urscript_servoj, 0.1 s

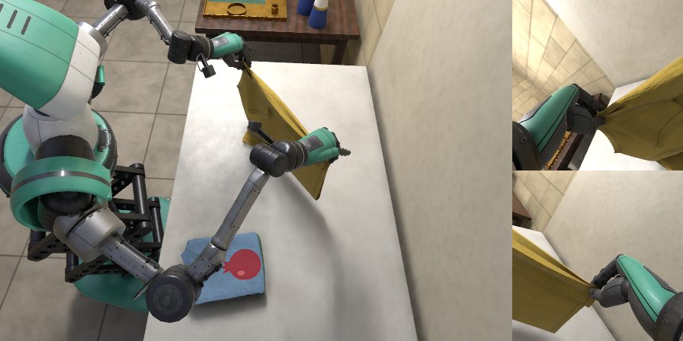R joints 72 52 -40 102 -127 60 -157, 656 -216 271, 44 12 -89, 85 25 46, 1, tips 16 35 124, 21 52 126, 5 51 126, -12 46 122, -28 88 110. L joints 111 49 -86 126 38 -96 86, 549 148 269, 44 13 -89, -85 -25 -46, 0, tips 16 -39 125, 24 -54 126, 5 -54 126, -12 -48 122, -28 -49 109. Torso joints 198. Camera 340 -643 974, 17 51 -85, 96 -28 2
servoj([1.2607, 0.9119, -0.6914, 1.7883, -2.2187, 1.0415, -2.7333]) # right
rq_move(252) # right
set_thumb([0.016, 0.035, 0.124]) # right
set_index([0.021, 0.052, 0.126]) # right
set_middle([0.005, 0.051, 0.126]) # right
set_ring([-0.012, 0.046, 0.122]) # right
set_little([-0.028, 0.088, 0.110]) # right
servoj([1.9361, 0.8572, -1.4945, 2.1956, 0.6621, -1.6763, 1.5032]) # left
rq_move(254) # left
set_thumb([0.016, -0.039, 0.125]) # left
set_index([0.024, -0.054, 0.126]) # left
set_middle([0.005, -0.054, 0.126]) # left
set_ring([-0.012, -0.048, 0.122]) # left
set_little([-0.028, -0.049, 0.109]) # left
set_torso([0.198])

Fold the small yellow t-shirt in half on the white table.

servoj([1.2536, 0.8799, -0.7115, 1.7438, -2.2467, 1.0070, -2.7443]) # right
rq_move(255) # right
set_thumb([0.019, 0.067, 0.110]) # right
set_index([0.018, 0.032, 0.116]) # right
set_middle([0.005, 0.041, 0.121]) # right
set_ring([-0.012, 0.047, 0.122]) # right
set_little([-0.028, 0.090, 0.109]) # right
servoj([1.9168, 0.8622, -1.5253, 2.1677, 0.6241, -1.6312, 1.5087]) # left
rq_move(255) # left
set_thumb([0.019, -0.071, 0.108]) # left
set_index([0.019, -0.035, 0.117]) # left
set_middle([0.005, -0.044, 0.121]) # left
set_little([-0.028, -0.050, 0.109]) # left
